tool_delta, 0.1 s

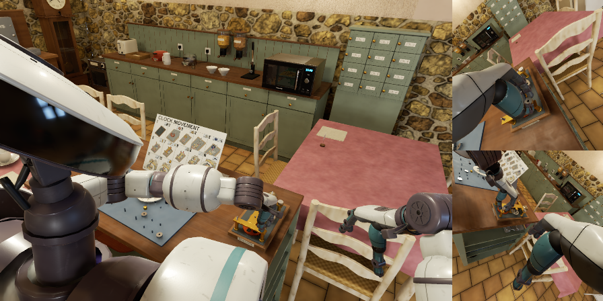R 385 587 511, 0 100 -1, -21 1 98, 119, tips 21 -14 152, 30 130 154, 6 130 155. L 162 724 723, 1 100 3, -49 3 -87, 13, tips 21 -40 153, 34 -74 155, 9 -72 154. Base. Camera 837, 2 50 86, 100 -3 0

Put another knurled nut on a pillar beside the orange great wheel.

Rt500500500i500500500 L500500505500500500488t500488497i499505498m499506498
